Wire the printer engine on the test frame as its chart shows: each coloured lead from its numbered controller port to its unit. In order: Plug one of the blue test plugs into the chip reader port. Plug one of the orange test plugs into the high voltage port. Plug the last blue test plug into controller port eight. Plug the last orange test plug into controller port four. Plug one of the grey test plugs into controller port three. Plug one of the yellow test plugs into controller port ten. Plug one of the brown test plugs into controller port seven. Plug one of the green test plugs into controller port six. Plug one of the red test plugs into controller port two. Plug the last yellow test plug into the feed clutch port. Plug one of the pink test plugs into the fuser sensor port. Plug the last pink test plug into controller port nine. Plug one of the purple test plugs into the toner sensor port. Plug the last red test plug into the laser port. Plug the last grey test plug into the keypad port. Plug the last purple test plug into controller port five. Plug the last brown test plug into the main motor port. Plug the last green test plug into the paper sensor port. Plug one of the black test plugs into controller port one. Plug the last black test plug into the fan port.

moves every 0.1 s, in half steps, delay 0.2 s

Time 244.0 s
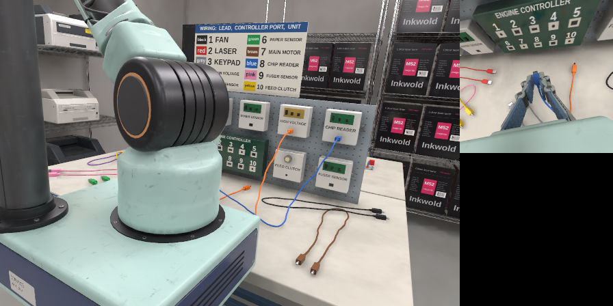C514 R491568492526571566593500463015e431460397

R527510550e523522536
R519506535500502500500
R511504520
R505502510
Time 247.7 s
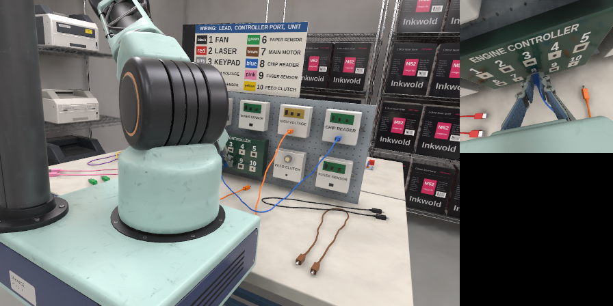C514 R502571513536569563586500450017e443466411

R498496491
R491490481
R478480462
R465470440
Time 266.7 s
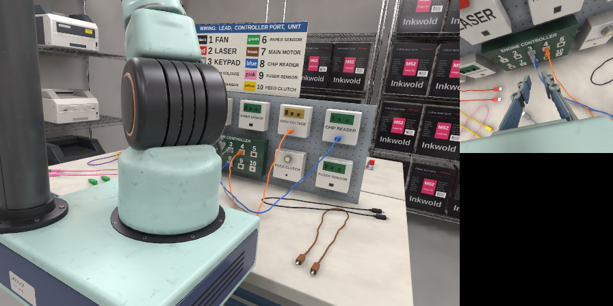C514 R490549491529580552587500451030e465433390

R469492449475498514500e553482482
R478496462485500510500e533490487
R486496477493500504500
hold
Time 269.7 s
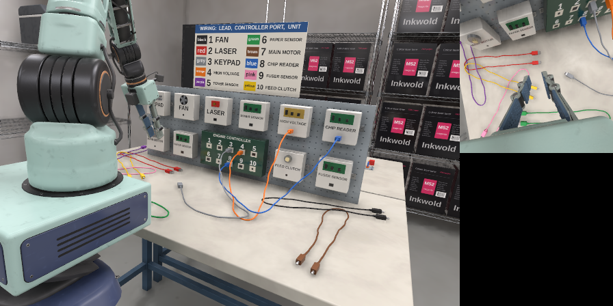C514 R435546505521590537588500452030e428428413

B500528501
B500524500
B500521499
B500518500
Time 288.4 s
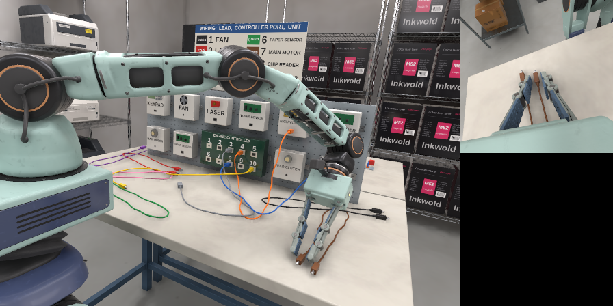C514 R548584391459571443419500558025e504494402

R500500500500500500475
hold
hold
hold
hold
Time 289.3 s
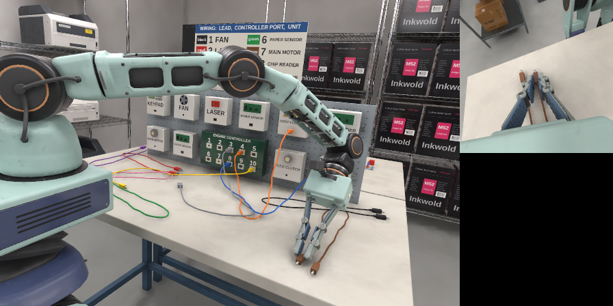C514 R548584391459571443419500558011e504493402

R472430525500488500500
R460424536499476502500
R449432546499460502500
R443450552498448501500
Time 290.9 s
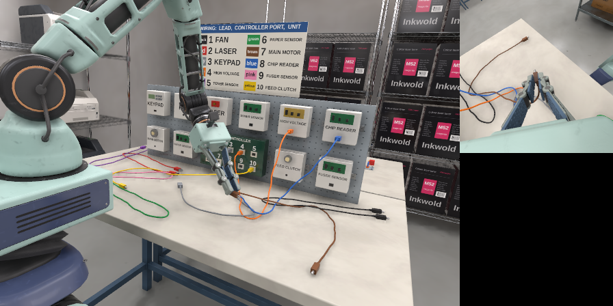C514 R503565432549570448427501431011e461441423

R437506561504442507500
R437508561503442511500
R437508559502442513500e476482489
R437506559502442513500
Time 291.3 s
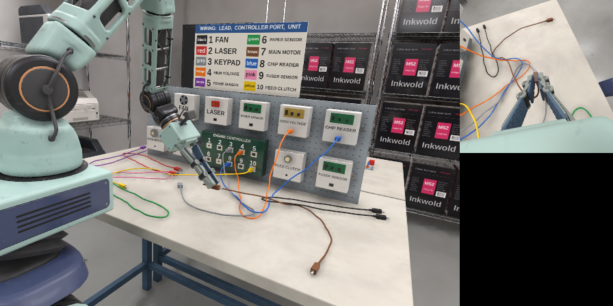C514 R489566446564573476464500407011e452436424

R438508561502442513500
R443508569501440511500
R454508572500442506500
R471506579501442502500
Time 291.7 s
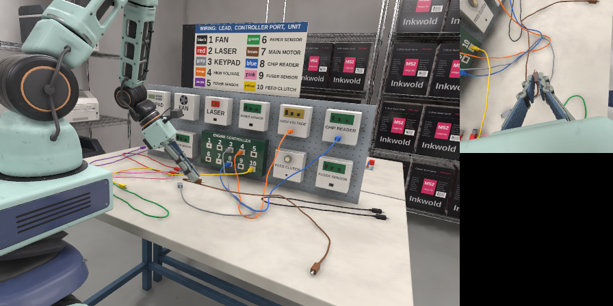C514 R475568459562579505509500400011e448433422

R488506584502442501500
R508506586503440497500e532514497
R528506583506442493500e548518491
R540506585510442493500e560524488
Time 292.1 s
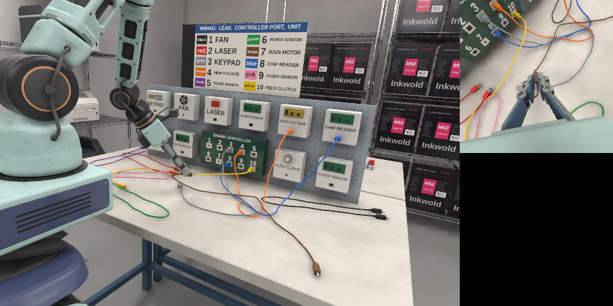C514 R469569477552579531551500414011e450435422

R545504588512444493500e571532485
R550504587512456495500e570536489
R551504583510474495500e554538501
R546504572508488494500
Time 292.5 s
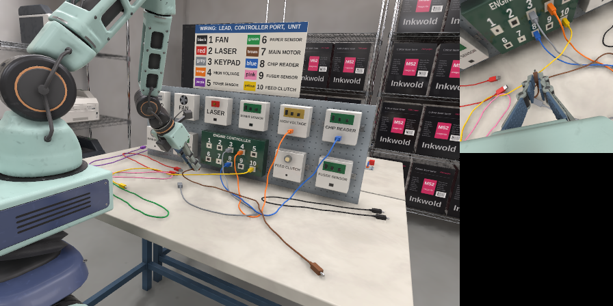C514 R478571496538574555582500443011e463441421

R535502552507496496500
R524500532
R516502517504502499500
hold
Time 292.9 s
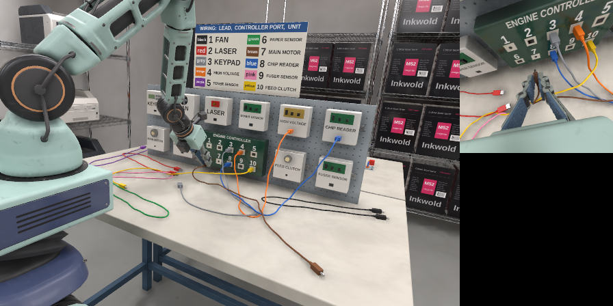C514 R486572510535570563587500451011e468447423

R503500503
R502498501501500498500
hold
hold
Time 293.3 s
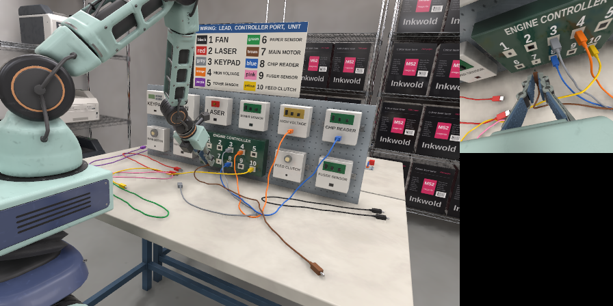C514 R487572511535569563587501451011e469448424

R513500506498498499500
R524500511498496499500
R521500512
R513500512
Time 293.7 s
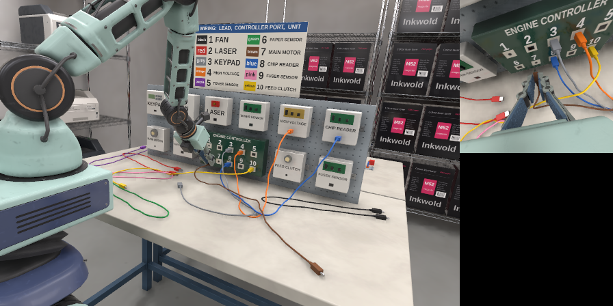C514 R489572512535569563588499452011e469448424

R505500510
R504498507
R506498508
R507500510
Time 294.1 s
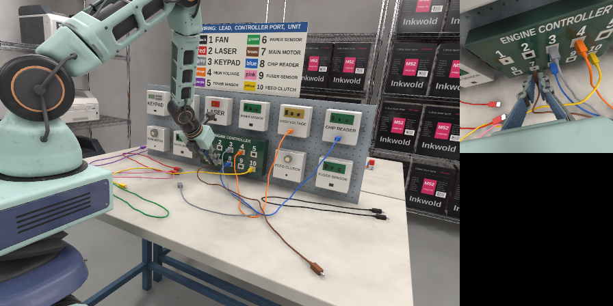C514 R491572515535569563588499452011e470448424

R510500515
R511500520
R513500520
R513500520
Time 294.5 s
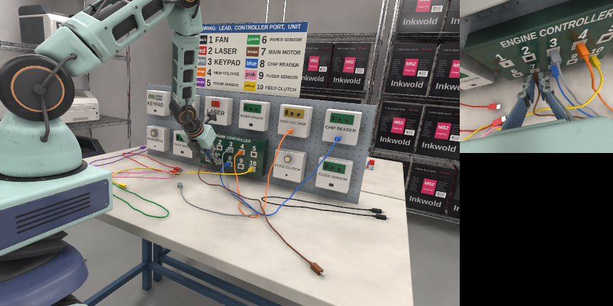C514 R492571516534570563588500452011e469449425

R511500518
R509500513
R506500508
R503500505
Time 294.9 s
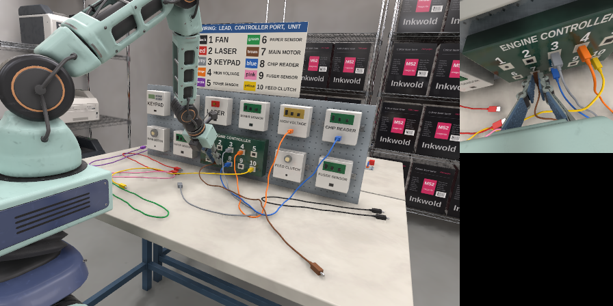C514 R493572517534570563588500452011e469449426

R502500501
R500500500
hold
hold
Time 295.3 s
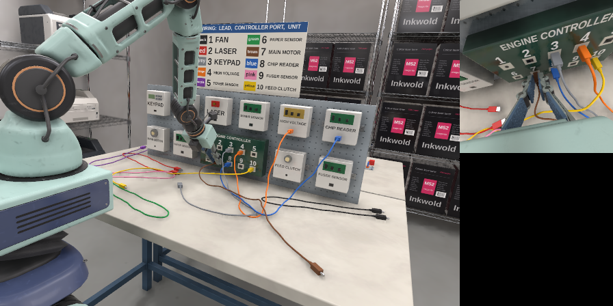C514 R493572517535569563588500452011e469449426

R500500500500498500518
hold
R500500500500500500500
hold
hold
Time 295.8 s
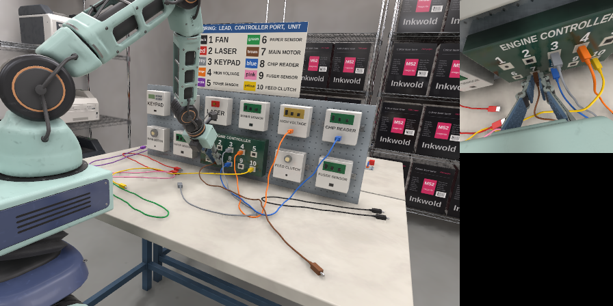C514 R493572517534569564588500453024e470449425

hold
R496496493
R489490480
R477480458e494472469
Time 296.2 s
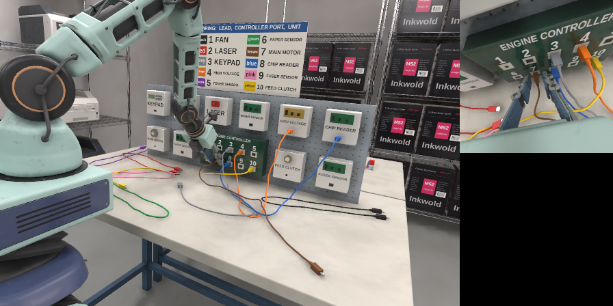C514 R492571517534569563588500453029e469449425

R465468436498500501500e482456455
R455462418493490502500
R449458410490474505500
R438464411486460506500
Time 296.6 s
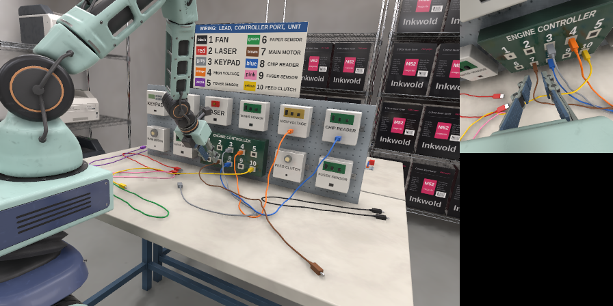C514 R485565504532571563590499455029e466440415

R422470419482450505500
R400482442482444505500
R386494469489442503500
R378504490493442502500
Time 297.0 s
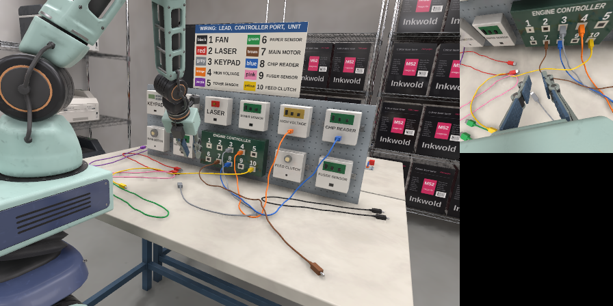C514 R468558487508579561599499488029e461430396

R375508499498442501500
R374508503499442502500
R374508505499442502500
R376512505499442502500
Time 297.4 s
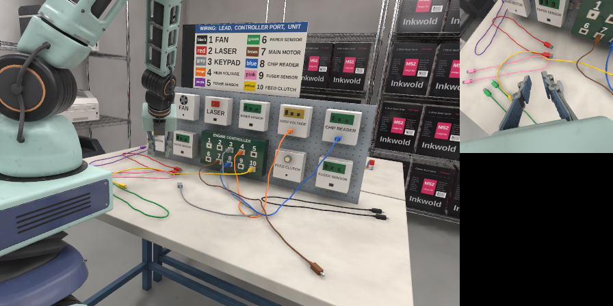C514 R441559486482581556595499531029e467433395

R376520504501442502500
R391530504505450506500
R412544503506460508500
R435548502508472509500
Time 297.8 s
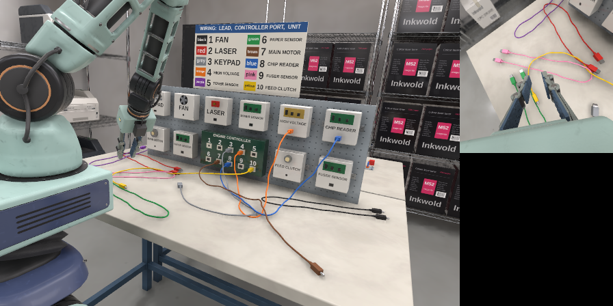C514 R415564486460580545575500567029e473441406

R458538500511488512500
R475524499511496512500
R490514499508500509500
R496506501505500506500
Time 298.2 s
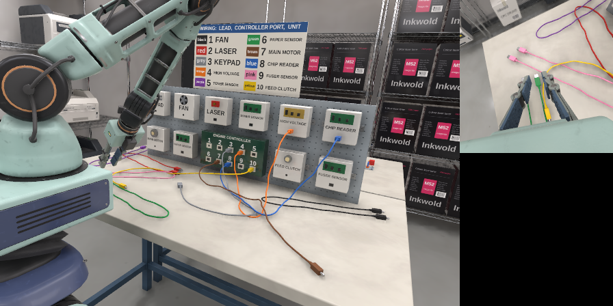C514 R405572487449573545565500576029e482455415

hold
hold
hold
R494508507
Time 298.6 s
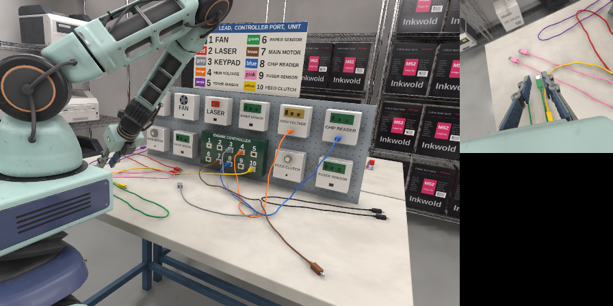C514 R404573487447571546565500576029e485459415

R488518511499500502500
R485526516
R485532516
R490536507
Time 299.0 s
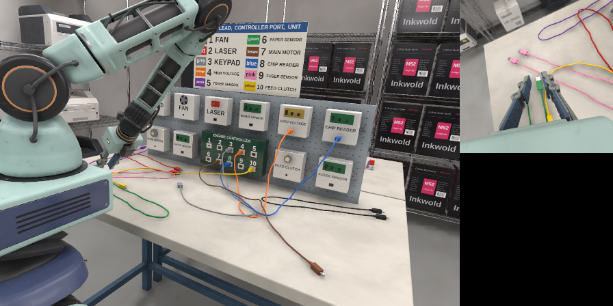C514 R402577489446571546565500576029e484462420

R501536498e507532519
R517522486
R527508479
R525502478
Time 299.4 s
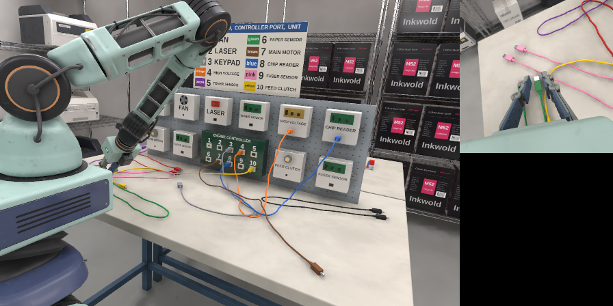C514 R402584489446570546565500576029e486468423

R517502484
R503502497
R492502506
R491502508
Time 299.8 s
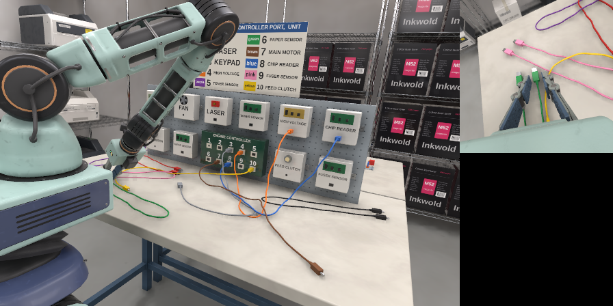C514 R406584486446570546565500576029e489468419

hold
hold
R498502501500500500471
hold
R498502499
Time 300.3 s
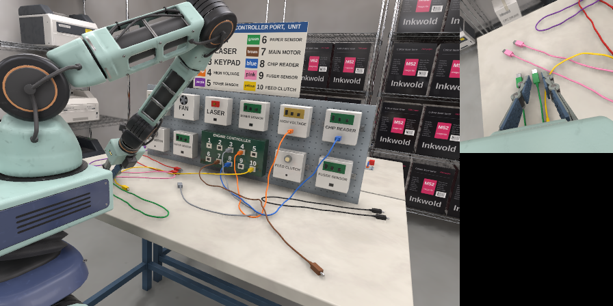C514 R405584487446571546565500576029e488468420

hold
hold
hold
R500498500
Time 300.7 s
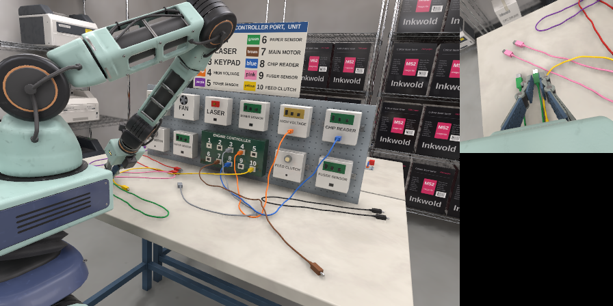C514 R405584487446570547565500576015e488468420

R504486501
R510470503
R518446503497506497500
R527428506495516494500
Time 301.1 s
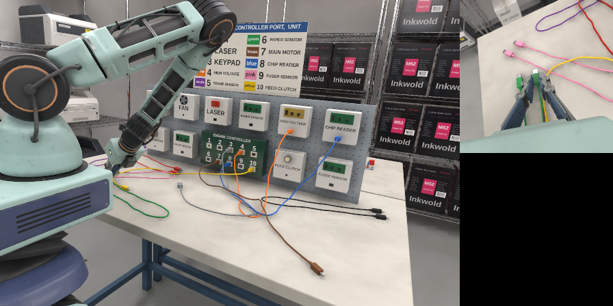C514 R405582487446571546565500576015e488465418

R545430511492530493500
R562444516490546493500
R582466520488554492500
R593486523488558492500
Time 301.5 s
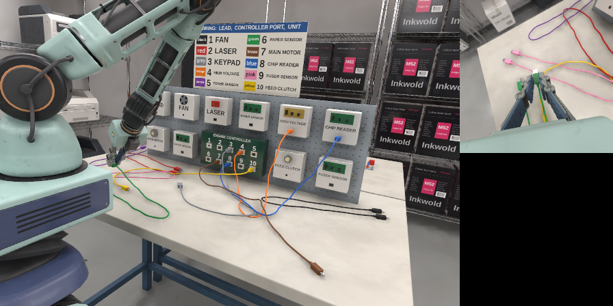C514 R413567489458575551577500563015e475444409

R597500524493556496500
R599506525499558498500
R600512523502558499500
R598514522505558497500
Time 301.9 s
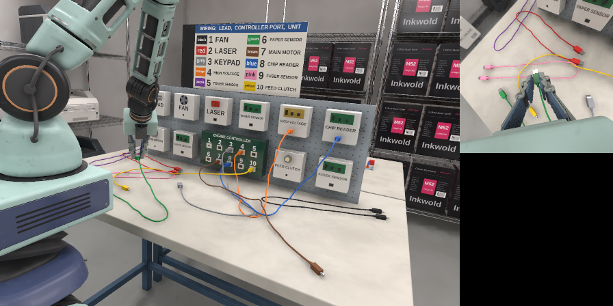C514 R433564494484580558597501525015e461434410

R597514524507558498500e481508538
R596512528509558496500e490516541
R592514533512556495500
R583516539512550493500
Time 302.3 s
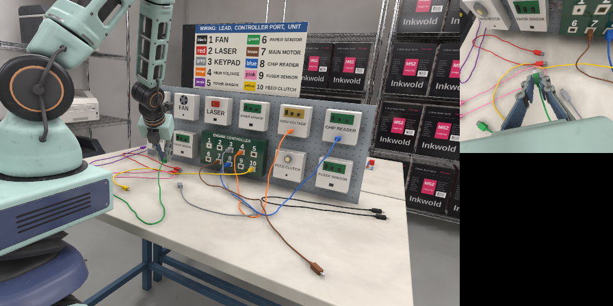C514 R455567499511577563598501482015e458436417

R569516549510534493500
R554516557508518494500
R535512550506508495500
R521508535505502497500
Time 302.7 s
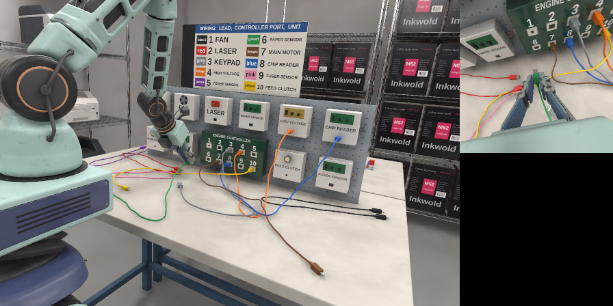C514 R472570509533571562588500452015e459443428

R510506522
R505504510502498499500
R501502504
hold
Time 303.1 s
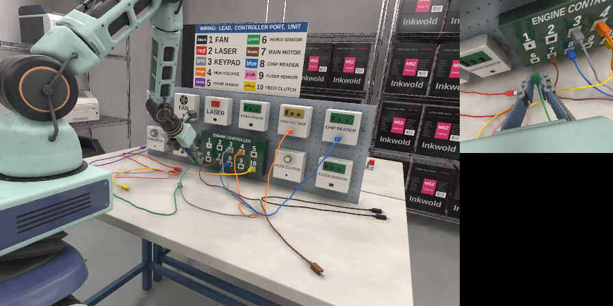C514 R476571516536568564587500451015e460446431

hold
hold
R514498510
R525496520498500501500
R522498519
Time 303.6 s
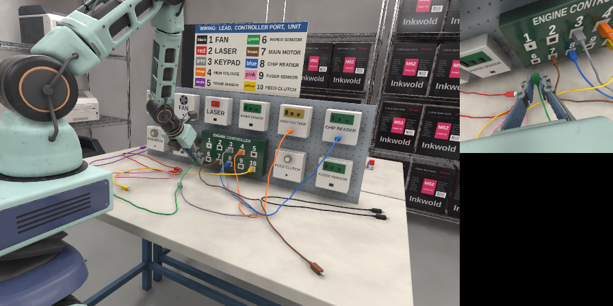C514 R476572516536568564587500451015e461447431

R511498514
R505500510
R506500508e508506500
R506500508
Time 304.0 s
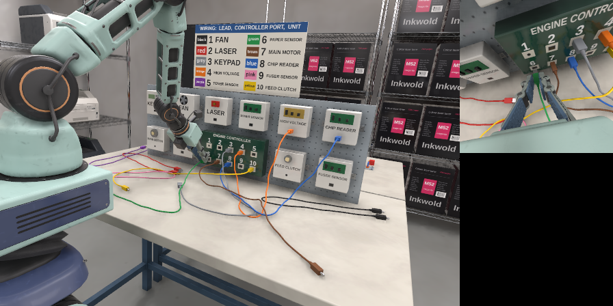C514 R480571520535569563587500451015e460447432

R505500510
R505500510
R507500512
R510500517
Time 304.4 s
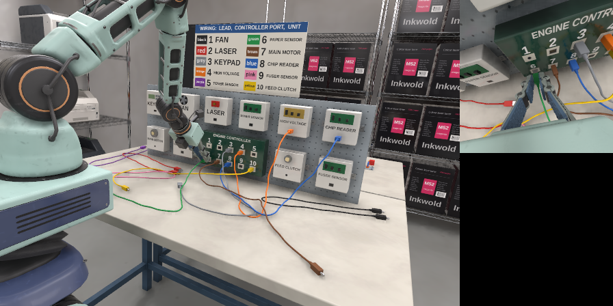C514 R481571522535569563587500451015e461448432

R511500518
R513500520
R512500522
hold
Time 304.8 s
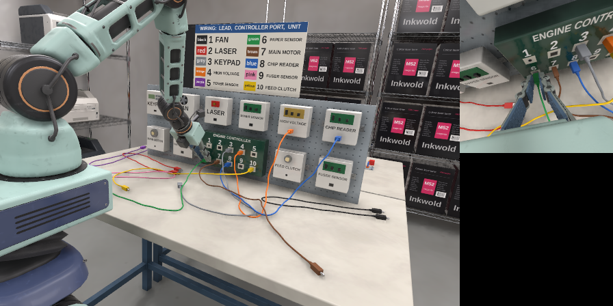C514 R482571523535570563587500451015e461448433

R508500515
R505500510
R503500505
R501500502
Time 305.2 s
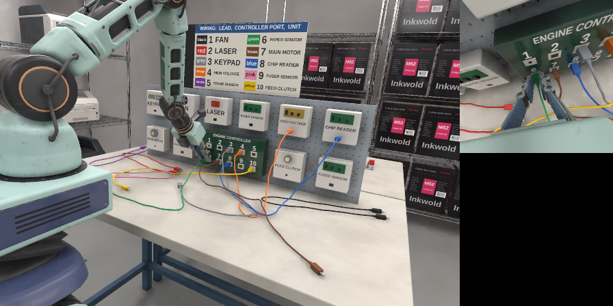C514 R482571524535570563587500451015e460448433

R500500500
hold
hold
R500500500500500500514
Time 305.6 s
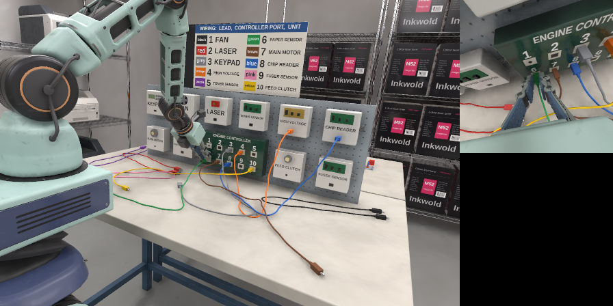C514 R482571524535569563587500451015e461449433

hold
hold
R500500500
hold
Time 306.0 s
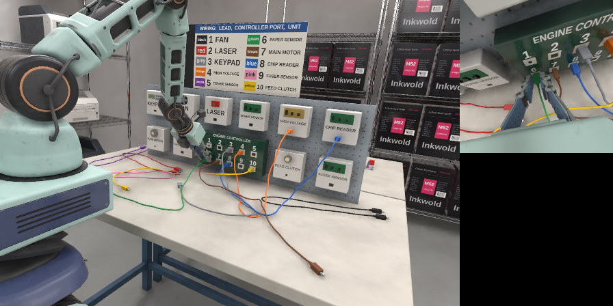C514 R482571524535569563587500451028e461448433

hold
R496496493
R489490480
R478480462
R467472441
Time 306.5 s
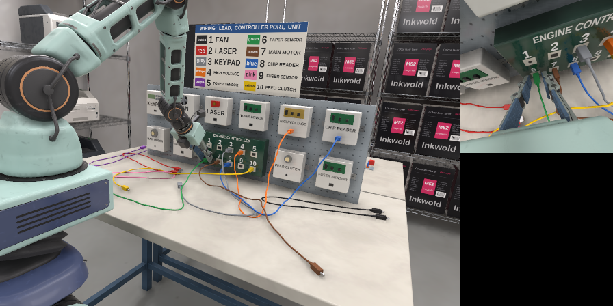C514 R482571522535569563587500451029e460447431

R465468436500512500500
R474474447500530500500e448466493
R477480464498544499500e437480515
R474484476498554499500e433490530
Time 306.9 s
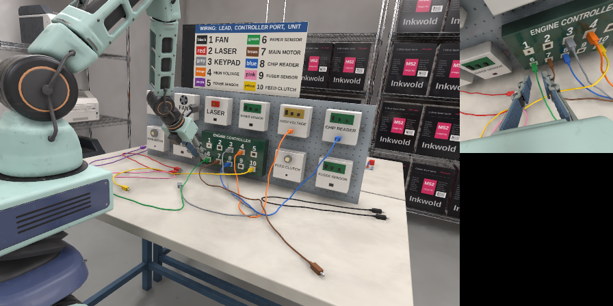C514 R475564510539569561584501446029e453439426

R467490491498560499500e439508547
R462504510498562501500e452534565
R458516523498562501500e463554577
R456518529498562501500
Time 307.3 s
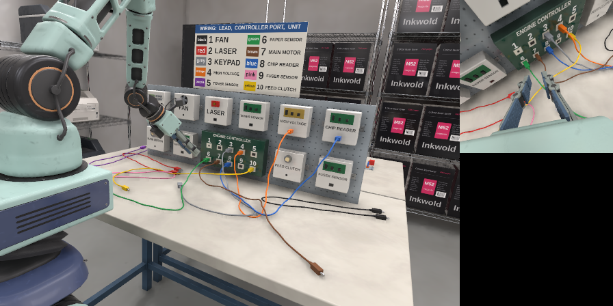C514 R469561507560569541556501417029e441440435

R459518528498560501500
R459520528500560500500
R461524526500558500500
R464526525500554500500
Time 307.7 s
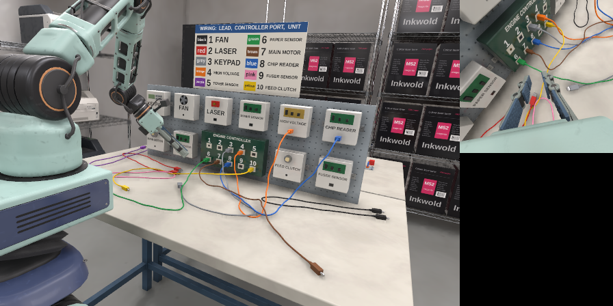C514 R460565513570570509512500401029e434456452

R471528521500540500500
R477530516500524500500
R486524513502510501500
R491512508
